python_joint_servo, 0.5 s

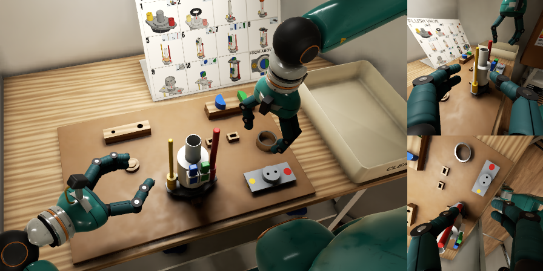R joints 98 81 -83 132 -82 78 68, 344 -224 203, 2 1 -100, -100 -5 -2, 57, tips 0 -37 146, 12 36 146, -12 36 147. L joints 34 5 10 98 -99 94 -149, 458 24 194, 5 -98 -20, -100 -5 -1, 51, tips 0 35 146, 12 -33 147, -12 -33 147. Torso joints 478. Base. Camera 145 207 770, 39 -47 -79, -72 -69 6
right.servo_j([1.709, 1.415, -1.454, 2.305, -1.432, 1.356, 1.190])
right.gripper.move(0.057)
right.move_thumb(0.000, -0.037, 0.146)
right.move_index(0.012, 0.036, 0.146)
right.move_middle(-0.012, 0.036, 0.147)
left.servo_j([0.590, 0.079, 0.171, 1.702, -1.736, 1.634, -2.605])
left.gripper.move(0.051)
left.move_thumb(0.000, 0.035, 0.146)
left.move_index(0.012, -0.033, 0.147)
left.move_middle(-0.012, -0.033, 0.147)
torso.move(0.478)
base.move(0.000, 0.000, 0.000)

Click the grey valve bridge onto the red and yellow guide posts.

right.servo_j([1.478, 1.461, -1.601, 2.371, -1.748, 1.165, 1.209])
right.move_thumb(0.000, -0.038, 0.146)
left.servo_j([0.592, 0.080, 0.171, 1.705, -1.736, 1.635, -2.603])
left.gripper.move(0.050)
